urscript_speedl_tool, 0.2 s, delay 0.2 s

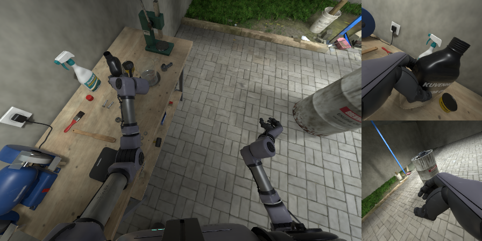R 468 615 241, 6 52 85, 100 0 -7, 30, tips 15 24 124, 22 69 125, 5 69 125, -13 70 122, -33 71 110. L -344 542 480, -27 50 82, 95 0 31, 50, tips 15 -13 125, 23 -78 125, 5 -78 125, -14 -78 122, -33 -73 110. Base. Camera 1620, 0 93 36, 100 0 0

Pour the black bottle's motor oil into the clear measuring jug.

speedl(in_tool([0.000, 0.000, 0.000, 0.00, 0.00, 0.00]), a=5) # right
rq_move(175) # right
set_thumb([0.000, 0.000, 0.000]) # right
set_index([0.000, 0.000, 0.000]) # right
set_middle([0.000, 0.000, 0.000]) # right
set_ring([0.000, 0.000, 0.000]) # right
set_little([0.000, 0.000, 0.000]) # right
speedl(in_tool([0.028, 0.009, -0.003, -0.01, -0.01, 0.16]), a=5) # left
rq_move(160) # left
set_thumb([-0.005, 0.000, 0.000]) # left
set_index([0.000, 0.000, 0.000]) # left
set_middle([0.000, 0.000, 0.000]) # left
set_ring([0.000, 0.000, 0.000]) # left
set_little([0.000, 0.000, 0.000]) # left
set_base([0.000, 0.000, 0.00])
